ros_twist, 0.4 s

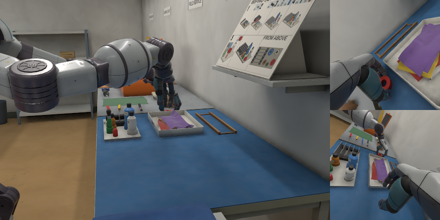R 854 -41 173, 0 1 -100, 39 92 0, 44, tips 21 26 153, 30 90 154, 5 90 154. L 915 435 23, 0 0 -100, -98 20 0, 45, tips 22 -26 153, 30 -90 154, 6 -92 154. Base. Camera 765 -1241 455, 7 97 -25, 100 -8 -2

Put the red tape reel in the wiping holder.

right_twist: {linear: {x: 0.000, y: 0.000, z: 0.000}, angular: {x: 0.00, y: 0.00, z: 0.00}}
right_gripper: {position: 0.044}
right_thumb: {thumb_x: 0.000, thumb_y: 0.000, thumb_z: 0.000}
right_index: {index_x: 0.000, index_y: 0.000, index_z: 0.000}
right_middle: {middle_x: 0.000, middle_y: 0.000, middle_z: 0.000}
left_twist: {linear: {x: 0.000, y: 0.000, z: 0.042}, angular: {x: 0.00, y: 0.00, z: 0.00}}
left_gripper: {position: 0.029}
left_thumb: {thumb_x: 0.000, thumb_y: -0.001, thumb_z: -0.002}
left_index: {index_x: 0.000, index_y: 0.000, index_z: 0.000}
left_middle: {middle_x: -0.001, middle_y: 0.004, middle_z: 0.000}
cmd_vel: {linear: {x: 0.000, y: 0.000}, angular: {z: 0.000}}
